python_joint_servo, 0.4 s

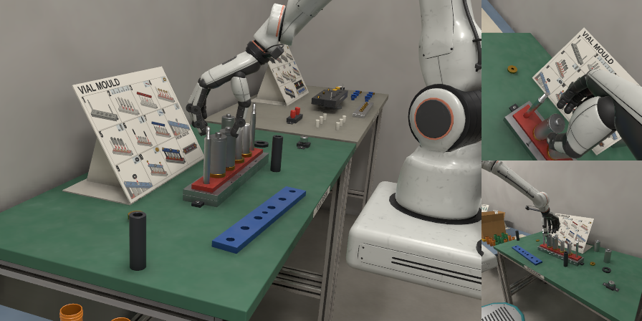R joints 26 10 117 40 44 -99, 585 -120 166, 2 1 -100, 91 41 2, 56, tips 22 28 176, 29 105 178, 5 105 178, -17 106 173, -39 109 155. Torso joints 507. Base. Camera 31 1015 480, 38 -88 -30, -91 -41 5
arm.servo_j([0.450, 0.171, 2.044, 0.690, 0.766, -1.724])
arm.gripper.move(0.056)
arm.move_thumb(0.022, 0.028, 0.176)
arm.move_index(0.029, 0.105, 0.178)
arm.move_middle(0.005, 0.105, 0.178)
arm.move_ring(-0.017, 0.106, 0.173)
arm.move_little(-0.039, 0.109, 0.155)
torso.move(0.507)
base.move(0.000, 0.000, 0.000)

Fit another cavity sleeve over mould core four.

arm.servo_j([0.450, 0.100, 1.979, 0.536, 0.877, -1.595])
